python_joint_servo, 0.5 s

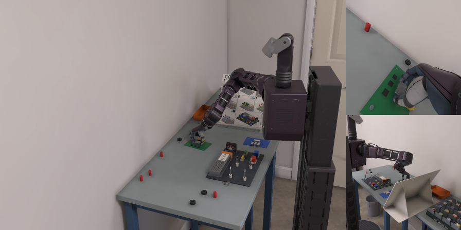R joints 81 62 -117 120 26 -68 108, 447 -264 15, 0 0 -100, 90 -43 0, 30, tips 13 17 105, 20 59 106, 5 59 106, -9 34 56, -18 33 50. Torso joints 654. Base. Camera 204 1527 992, 18 -89 -41, -98 -18 -5
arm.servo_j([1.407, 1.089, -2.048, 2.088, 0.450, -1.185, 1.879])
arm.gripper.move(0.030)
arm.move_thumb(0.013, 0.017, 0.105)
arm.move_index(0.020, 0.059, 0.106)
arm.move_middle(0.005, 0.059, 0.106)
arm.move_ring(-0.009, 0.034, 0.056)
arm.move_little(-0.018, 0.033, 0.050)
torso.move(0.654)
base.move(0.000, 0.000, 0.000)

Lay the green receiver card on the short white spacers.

arm.servo_j([1.436, 1.113, -2.043, 2.116, 0.469, -1.175, 1.829])
arm.gripper.move(0.013)
arm.move_thumb(0.015, 0.037, 0.100)
arm.move_index(0.019, 0.049, 0.103)
arm.move_middle(0.005, 0.050, 0.102)
arm.move_ring(-0.009, 0.034, 0.052)
arm.move_little(-0.017, 0.033, 0.047)
